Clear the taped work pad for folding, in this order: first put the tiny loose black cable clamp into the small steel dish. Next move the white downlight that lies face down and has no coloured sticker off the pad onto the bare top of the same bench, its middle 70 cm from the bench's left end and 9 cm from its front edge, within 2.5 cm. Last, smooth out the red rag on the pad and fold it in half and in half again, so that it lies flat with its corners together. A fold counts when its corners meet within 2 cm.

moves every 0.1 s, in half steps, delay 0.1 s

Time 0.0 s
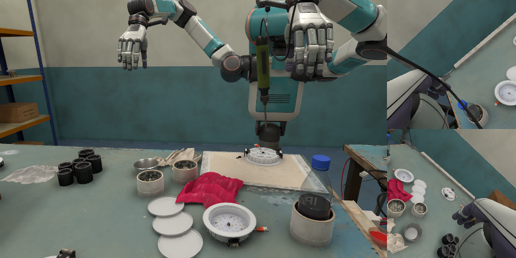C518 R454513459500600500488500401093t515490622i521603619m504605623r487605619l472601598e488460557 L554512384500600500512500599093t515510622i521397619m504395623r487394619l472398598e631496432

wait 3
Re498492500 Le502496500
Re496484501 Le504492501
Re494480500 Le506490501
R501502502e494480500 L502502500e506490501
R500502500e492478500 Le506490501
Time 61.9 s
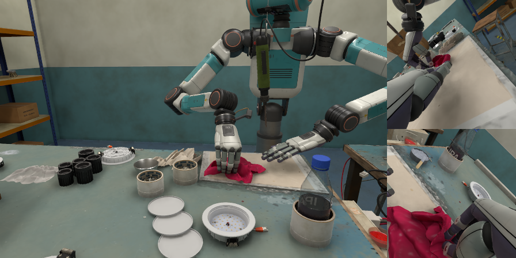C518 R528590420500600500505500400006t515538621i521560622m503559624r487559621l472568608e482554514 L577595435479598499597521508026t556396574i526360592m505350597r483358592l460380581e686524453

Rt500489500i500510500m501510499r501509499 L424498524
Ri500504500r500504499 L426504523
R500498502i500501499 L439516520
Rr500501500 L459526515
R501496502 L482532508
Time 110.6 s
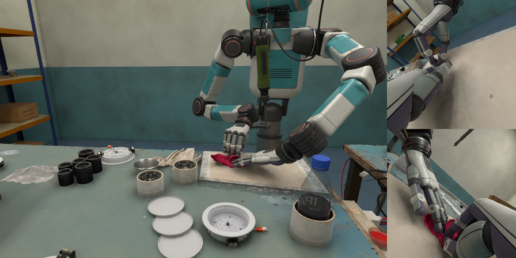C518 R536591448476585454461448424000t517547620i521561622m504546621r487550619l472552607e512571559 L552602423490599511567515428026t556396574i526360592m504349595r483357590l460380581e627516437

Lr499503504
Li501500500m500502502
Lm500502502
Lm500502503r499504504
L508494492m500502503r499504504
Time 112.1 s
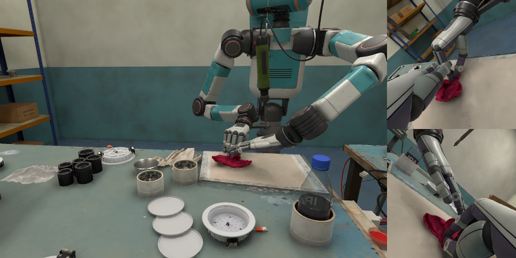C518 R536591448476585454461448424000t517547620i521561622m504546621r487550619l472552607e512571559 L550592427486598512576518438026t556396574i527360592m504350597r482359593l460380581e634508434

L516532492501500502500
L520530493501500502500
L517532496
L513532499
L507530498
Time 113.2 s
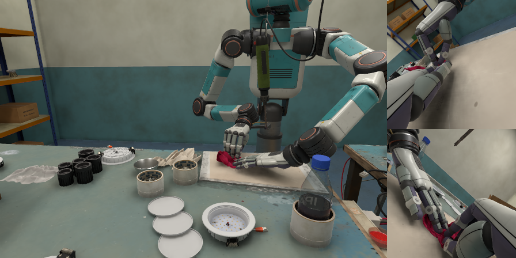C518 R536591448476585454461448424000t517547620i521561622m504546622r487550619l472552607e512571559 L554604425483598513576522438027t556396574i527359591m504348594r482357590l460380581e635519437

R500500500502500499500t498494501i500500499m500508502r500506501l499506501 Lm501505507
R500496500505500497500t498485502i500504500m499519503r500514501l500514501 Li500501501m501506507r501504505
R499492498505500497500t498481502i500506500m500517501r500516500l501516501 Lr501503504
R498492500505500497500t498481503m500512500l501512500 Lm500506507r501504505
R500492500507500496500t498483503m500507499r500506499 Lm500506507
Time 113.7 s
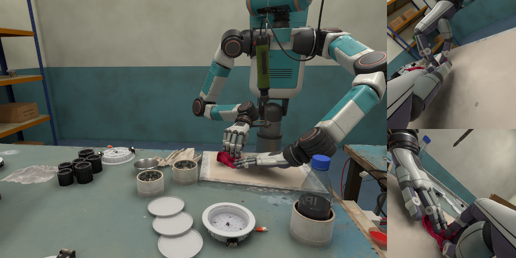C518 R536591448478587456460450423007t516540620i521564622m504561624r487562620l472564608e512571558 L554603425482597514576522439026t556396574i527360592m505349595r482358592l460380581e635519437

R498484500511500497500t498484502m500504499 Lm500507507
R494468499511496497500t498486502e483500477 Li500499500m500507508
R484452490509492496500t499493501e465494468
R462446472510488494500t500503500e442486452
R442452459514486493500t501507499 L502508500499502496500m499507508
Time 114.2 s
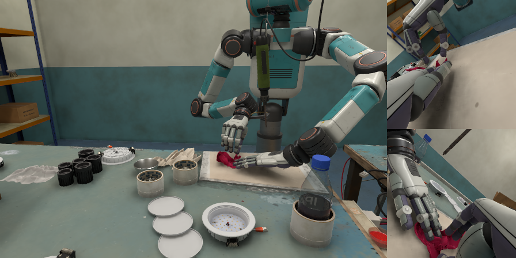C518 R534582446483592463462460417031t514521623i521567622m504567623r487567619l472570608e505570550 L554603425482597514576523439026t556396574i527360592m505349596r483358592l460380581e635519437

R433464454520492493500 Li500500499r501504503
R434476459521498491500 Li500501500m500508508
R445484466518500492500
R461488476514502495500 Lm500508509
R482494489507502498500 L504506499r501505505
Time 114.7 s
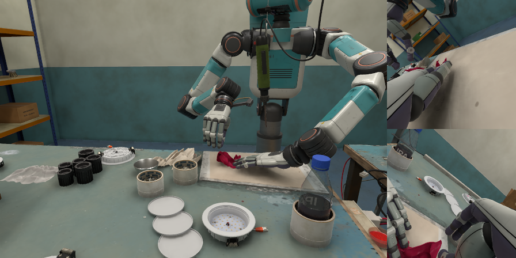C518 R517575436491597479464477410025t515528622i521567622m504567623r487567619l472570608e492565535 L554603425482597514575523438026t556396574i527360592m504350596r482359592l460380581e635519437

Li500500501r501505506
Li500499500
hold
Lr501504505
Lr501503504
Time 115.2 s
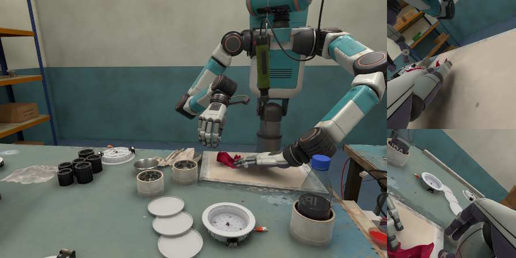C518 R516575435492598481463479410024t515528622i521567622m504567623r487567619l472570608e492565534 L554603425482597514575523438026t556396574i527359592m504350597r482359593l460380581e635519437

R502500499 Li500500499
Lm501508509r501503503
Li500501500
Li500500501r501503503
hold
Rt500497500i500503500m500503500r500503500l500503500 Lr501502503
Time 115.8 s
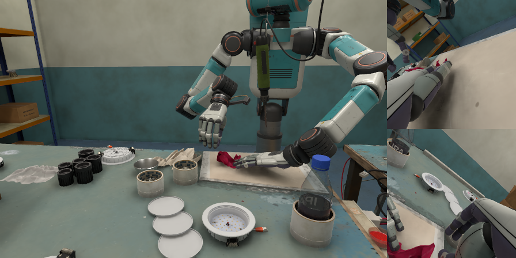C518 R516575435492598480463479410024t515528622i521567622m504567623r487567619l472570608e492565534 L554603425482597514575523438026t556396574i527360592m504350597r482359593l460380581e635519437

R502502499502504499500t500494500i500506500m500506500r500506500l500506499
R505508497505512497500 Li500500499m501509509
R509512496507520496500
R512518495510524494500 Li500499499
R512528495510524494500
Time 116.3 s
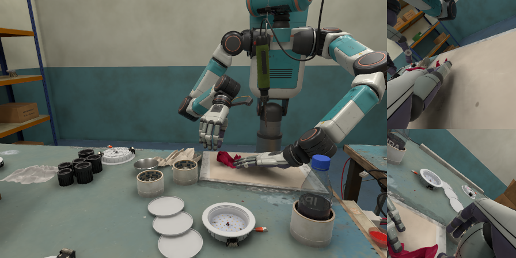C518 R518576435492598484455483412036t515522622i521572622m504573623r487573619l472575608e496568531 L554603425482597514575523438026t556396574i527359592m504350597r483359593l460380581e635519437

R509538496509518496500
R508538502504510499500e514508503
R508532508
R504520509 Lm500509509
hold
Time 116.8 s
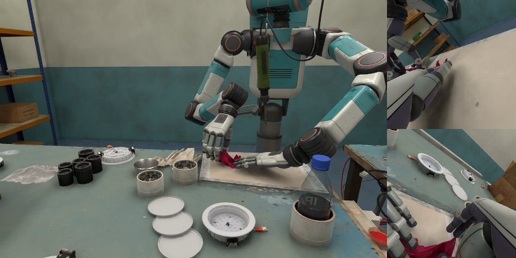C518 R520585435494599491443489419036t515522621i521573622m504573623r487573619l472575608e503571529 L554603425482597514575523438026t556396574i527359591m505350597r483359593l460380581e635519437

hold
hold
Lr500502502
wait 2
Lm500509510
hold
Lm501509510
hold
Lr501501502
Rt500502500m500498500r500497500l500497500
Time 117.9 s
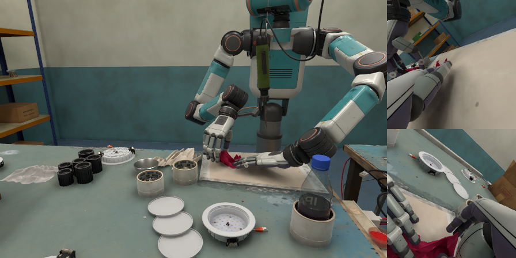C518 R520586435494599491443489419036t515522621i521573622m504573623r487573619l472575608e503571530 L554603425482597514575523438026t556396574i527359591m504350597r482359593l460380581e635519437

Rt500504500i500497500m500496500r500495500l500495500
Rt500504500m500496500r500495500l500495500
Rt500504500m500496500r500495500l500494500
Rt500503500i500498500m500496500r500495500l501494500
Rt500503500m500496500r500495500l501494500
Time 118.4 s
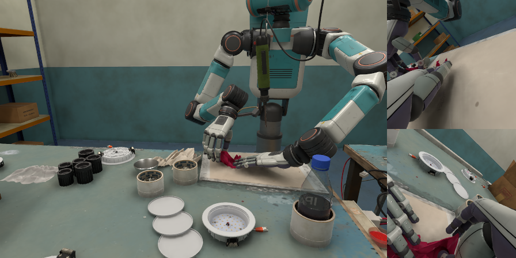C518 R520586435494599491443489419028t515526622i521570622m504568623r487567619l472568608e503571530 L554603425482597514575523438026t556396574i527359591m504350597r482358593l460380581e635519437

Rt500503500m500496500r500495500l500495500
Rt500503500i500499500m500496500r500495500l500496500 Lr501501501
Rt500503500m500496500r500495500l500496500
Rt500504500i500499500m500496500r500495500l500496500
Rt500504500i500498500m500496500r500495500l500496500
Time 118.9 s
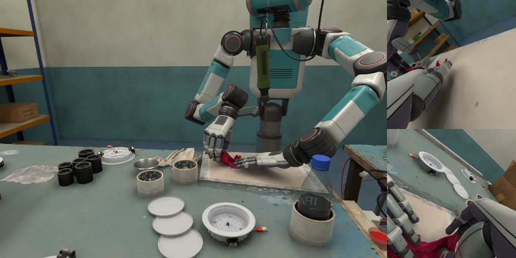C518 R520586435494599491443489419020t515530622i521568622m504562623r487559619l472561608e503571530 L554603425482597514575523438026t556396574i527359591m504350597r483358593l460380581e635519437

Rt500504500m500496500r500495500l500495500
Rt500504500m500496500r500495500l500495499
Rt500504500i500498500m500496500r500495500l500495499 L502508500497500495500m500510510
Rt499504500m500496500r500495500l500496499
Rt499504500m500495500r500495500l501500500 Lr500502501
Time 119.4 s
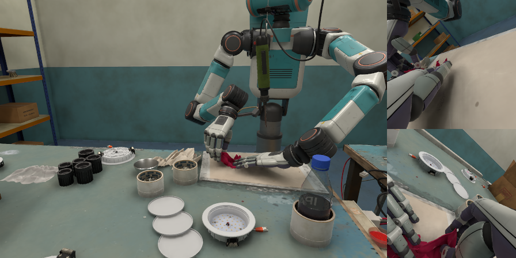C518 R520586435494599491443489419009t516536622i521565622m504556623r487551620l472553607e503571530 L554603425482597514575523438026t556396574i527359591m505350597r483358592l460380581e635519437

Rt500504500i500498500m500495500r500497500l500498500 Lm500510511
Rt500505500m500495500l500497500
Rt500505500i500498500m500495500
Rt500505500i500498500
Rt500506500i500498500 Lr501501502
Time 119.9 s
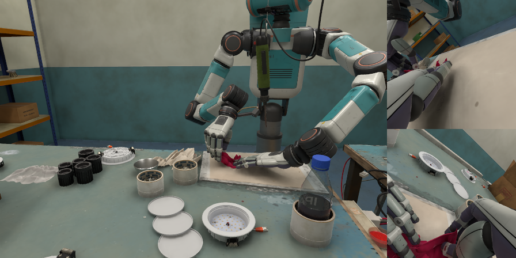C518 R520586435494599491443489419001t515540623i521563623m504550623r487548620l472550606e503571530 L554603425482597514575523438026t556396574i527359591m504350597r482359592l460380581e635519437

Rt500507499i500498500
Ri500497500 Lr501501503
hold
Ri500496499 Lm501511510
Rt499503499i500495499 Lr500502502
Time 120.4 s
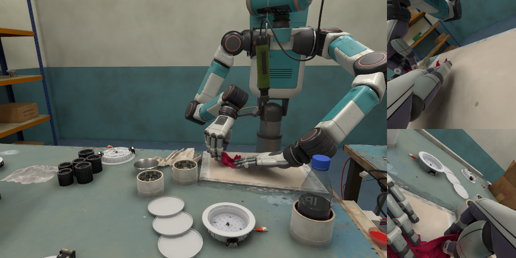C518 R520586435494599491443489419000t516543623i521560622m504550624r487548620l472550606e503571530 L554603425481597515575524438026t556396574i527359591m504350597r483358593l460380581e635519437

hold
Ri500498500 Lr500501501
Ri500496499
Lm500510511
Ri500496499
Ri500496499
Ri500495499 Lr501502502
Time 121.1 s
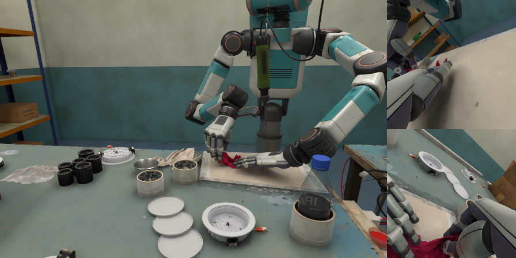C518 R520586435494599491443489419000t516542624i521556621m504550624r487548620l472550606e503571530 L554603425482597514575523438026t556396574i527359591m504350597r482358593l460380581e635519437

hold
Ri500495499
hold
Ri500495498
Rt500506497i499498499
Rt501513494i499495498m501495497
Rt502520491i499491497m501493497
Rt502523489i499489496m501493496
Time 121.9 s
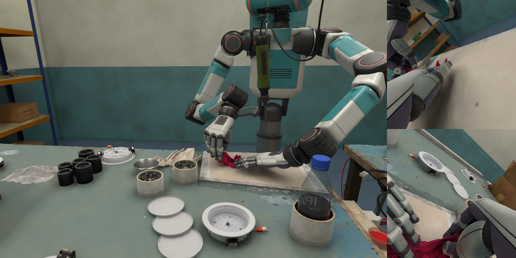C518 R520586435494599491443489419000t516541623i521554621m504550624r487548620l472550606e503571530 L554603425482597515575524438026t556396574i527359591m504350597r483359593l460380581e635519437

hold
hold
Lr500501502
hold
hold
R511490507490500506500
